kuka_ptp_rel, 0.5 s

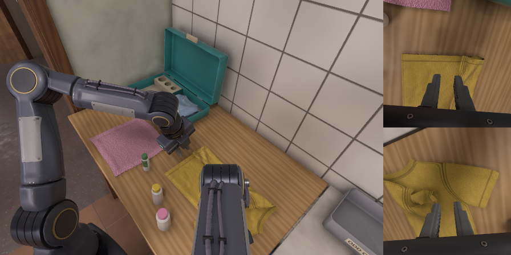R joints -36 19 -3 106 -28 57 -32, 423 -59 103, 25 1 -97, -95 21 -24, 20. L joints 38 29 71 104 -58 71 -38, 472 182 102, 29 2 -96, 95 6 29, 20. Torso joints 405. Base. Camera 182 -180 670, 47 53 -71, 77 -64 3

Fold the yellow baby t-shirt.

R: PTP_REL {A1 -2.01, A2 2.39, A3 -0.04, A4 4.15, A5 4.17, A6 1.11, A7 10.97}
R: GRIP(28.1)
L: PTP_REL {A1 1.53, A2 1.34, A3 -1.12, A4 3.71, A5 5.04, A6 2.25, A7 -0.51}
L: GRIP(28.4)
